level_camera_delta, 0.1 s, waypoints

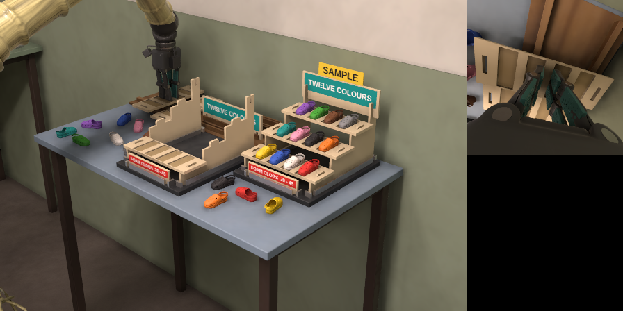R -219 735 2032, 0 100 0, 69 0 72, 16. Base. Camera 793, -1 43 90, 100 2 0

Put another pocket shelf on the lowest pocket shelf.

R500475492500503500493 B500500500
